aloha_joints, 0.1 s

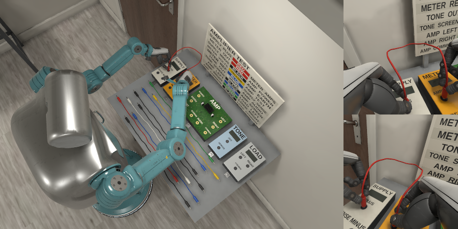R joints 60 -1 -65 56 38 -41 58, 591 118 86, -6 52 -85, 99 13 0, 0, tips 15 36 124, 16 57 126, 7 43 75. L joints 29 14 -1 85 36 -66 16, 589 216 83, 6 -53 -85, -99 -12 0, 1, tips 15 -34 125, 16 -58 126, 7 -44 74. Torso joints 341. Base. Camera 156 -425 1348, 21 30 -93, 81 -58 0
[0.504, 0.241, -0.021, 1.480, 0.635, -1.147, 0.284, 0.01, 0.015, -0.034, 0.125, 0.016, -0.058, 0.126, 0.007, -0.044, 0.074, 1.043, -0.019, -1.136, 0.984, 0.662, -0.720, 1.006, 0.00, 0.015, 0.036, 0.124, 0.016, 0.057, 0.126, 0.007, 0.043, 0.075, 0.341, 0.000, 0.000, 0.000]

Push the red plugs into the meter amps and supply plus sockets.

[0.504, 0.241, -0.022, 1.478, 0.635, -1.147, 0.284, 0.00, 0.016, -0.043, 0.122, 0.017, -0.051, 0.123, 0.007, -0.044, 0.072, 1.043, -0.019, -1.137, 0.982, 0.663, -0.720, 1.006, 0.00, 0.015, 0.039, 0.124, 0.017, 0.053, 0.126, 0.007, 0.043, 0.075, 0.341, 0.000, 0.000, 0.000]
